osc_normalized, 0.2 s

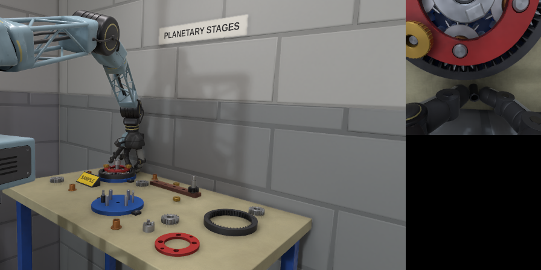R 961 153 27, 16 3 -99, 27 96 7, 10, tips 0 -17 176, 30 124 157, 0 17 178, -30 123 158. Base. Camera -239 -569 348, 94 31 -11, 32 -95 5

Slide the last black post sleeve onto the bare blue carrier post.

[0.000, 0.000, 0.000, 0.000, 0.000, 0.000, 1.00, 0.000, 0.045, -0.023, 0.000, -0.031, 0.024, 0.000, -0.088, -0.041, 0.000, -0.035, 0.028, 0.000, 0.000, 0.000]
